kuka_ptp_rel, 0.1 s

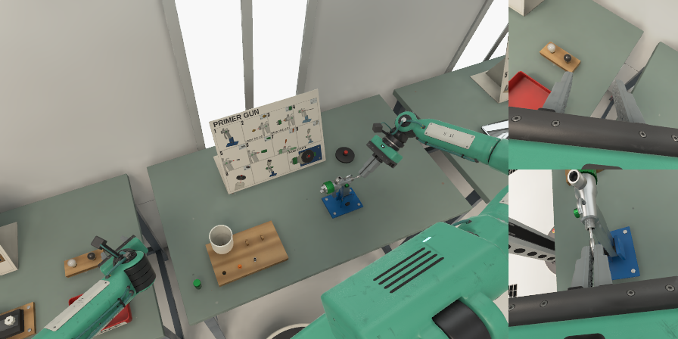R joints 23 82 -44 93 -49 72 -81, 450 -459 184, -4 74 -68, 95 -19 -26, 4. L joints 101 58 -124 122 26 -66 -78, 618 330 258, 74 19 -64, 25 -97 0, 53. Torso joints 817. Base. Camera 114 189 1180, 46 -29 -84, -55 -84 -1

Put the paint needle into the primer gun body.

R: PTP_REL {A1 0.08, A2 -0.17, A3 0.00, A4 0.18, A5 -0.20, A6 -0.14, A7 0.30}
R: GRIP(0.2)
